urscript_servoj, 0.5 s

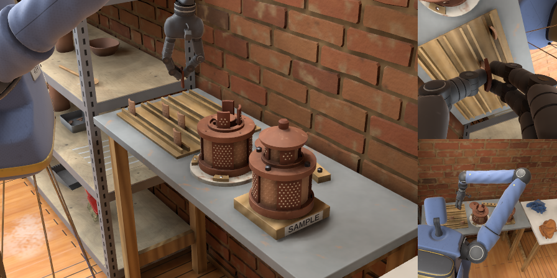R joints 130 23 -111 123 -58 31 18, 560 28 238, -7 11 -99, -99 7 8, 0, tips 0 -11 176, 15 11 178, -15 11 178. Torso joints 605. Base. Camera 331 -1576 826, 16 88 -45, 98 -20 -3
servoj([2.2688, 0.3963, -1.9399, 2.1554, -1.0109, 0.5355, 0.3139])
rq_move(255)
set_thumb([0.000, -0.011, 0.176])
set_index([0.015, 0.011, 0.178])
set_middle([-0.015, 0.011, 0.178])
set_torso([0.605])
set_base([0.000, 0.000, 0.0000])

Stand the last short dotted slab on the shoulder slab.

servoj([2.3055, 0.6175, -2.0292, 2.1811, -1.0611, 0.5246, 0.2963])
rq_move(254)
set_thumb([0.000, 0.001, 0.171])
set_index([0.015, 0.004, 0.174])
set_middle([-0.015, 0.002, 0.174])
set_base([0.000, 0.000, -0.0004])
